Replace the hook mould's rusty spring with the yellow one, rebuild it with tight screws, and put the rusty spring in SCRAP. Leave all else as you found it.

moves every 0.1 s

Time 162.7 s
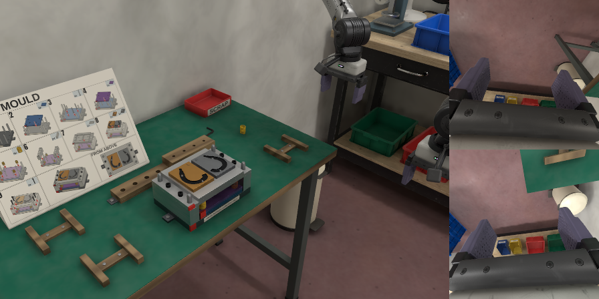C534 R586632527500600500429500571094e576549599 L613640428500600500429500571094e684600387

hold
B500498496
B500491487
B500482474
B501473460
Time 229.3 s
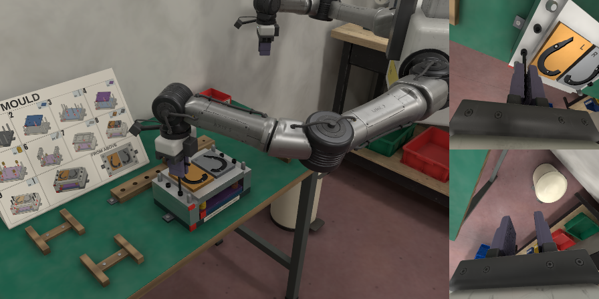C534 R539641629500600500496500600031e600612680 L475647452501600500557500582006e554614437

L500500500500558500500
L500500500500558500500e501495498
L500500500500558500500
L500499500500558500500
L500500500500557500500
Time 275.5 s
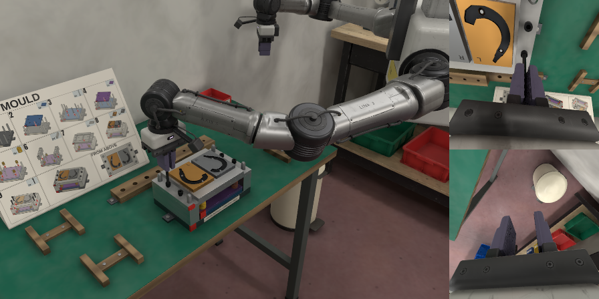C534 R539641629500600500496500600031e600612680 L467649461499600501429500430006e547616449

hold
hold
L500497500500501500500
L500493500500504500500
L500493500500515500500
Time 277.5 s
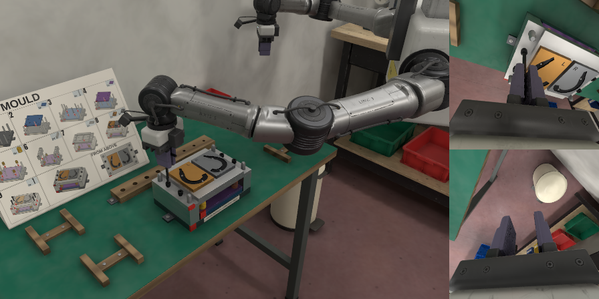C534 R539641629500600500496500600031e600612680 L467647461502600499562500579006e546612450

L500500500500558500500
L500500500500558500500
L500500500500558501500
L500500500500558501500e502497495
L500500500500558500500
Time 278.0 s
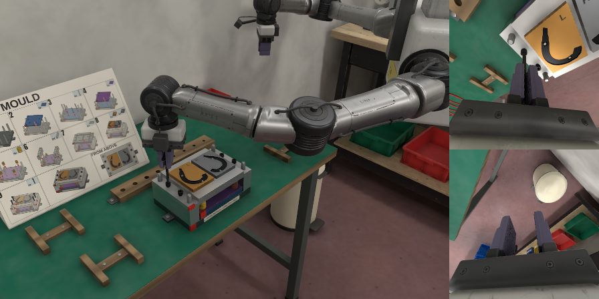C534 R539641629500600500496500600031e600612680 L467647461499600498598500481006e547611448

L499499500500557500500
L499500500500558500500
L500500500500556500500
L500500500500544500500
L500500500500531500500e501495498
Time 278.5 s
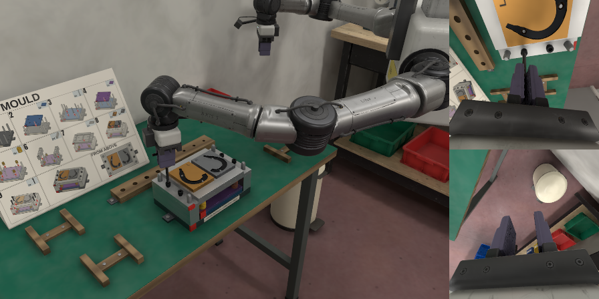C534 R539641629500600500496500600031e600612680 L467647461498600499536500407006e547611447

L500500500500516500500
L500501500
L500503500
L500503500
L500503500
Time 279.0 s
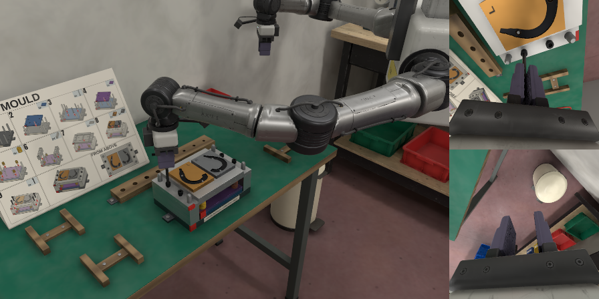C534 R539641629500600500496500600031e600612680 L467648461498600500522500403006e548610447

L500504500
hold
hold
L500500500500487500500
L500500500500473500500
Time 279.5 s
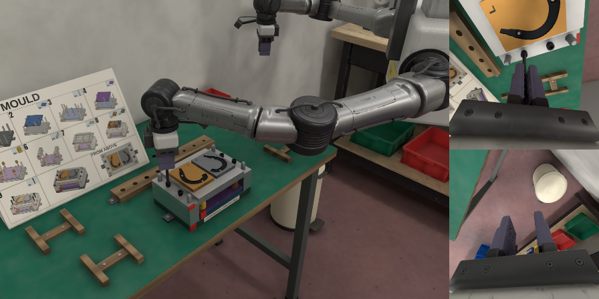C534 R539641629500600500496500600031e600612680 L467649461498600500530500405006e548611447

L500500500500460500500
L500500500500450500500
L500500500500446500500
L500500500500445500500
L500500500500446500500
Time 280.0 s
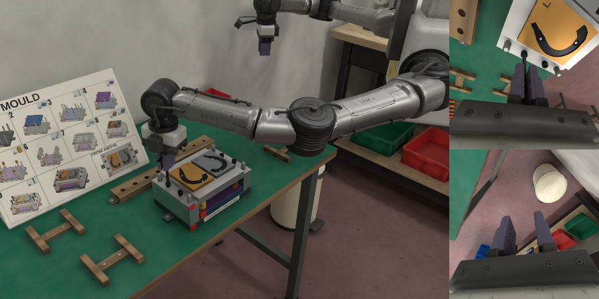C534 R539641629500600500496500600031e600612680 L467649461499600499594500466006e547612448

L500500500500446500500e498498502
L500500500500445500500
L500500500500445500500
L500500500500446500500
L500500500500446500500
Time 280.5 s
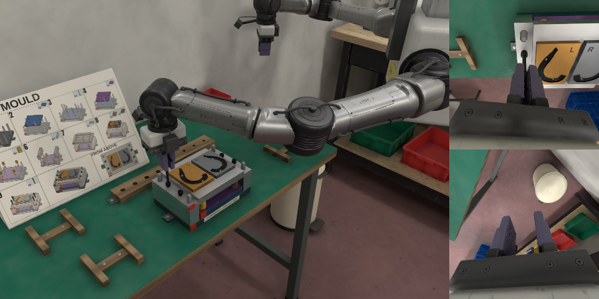C534 R539641629500600500496500600031e600612680 L467649461501600499578500563006e547612449

L500500500500445500500
L500500500500445500500e500498500
L500500500500446500500
L500500500500445500500
L500500500500445500500
